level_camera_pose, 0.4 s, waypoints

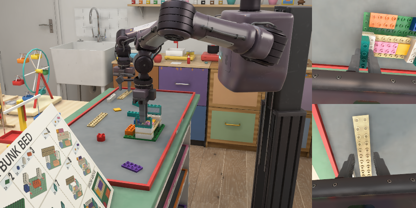R -171 484 1720, 0 100 0, 97 0 -26, 39. L -47 435 1138, 0 100 0, 25 0 97, 14. Base. Camera 530, 0 32 95, 100 0 0
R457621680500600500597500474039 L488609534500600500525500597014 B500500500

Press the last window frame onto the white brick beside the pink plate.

R457626680500600500597500474039 L488609534500600500525500597007
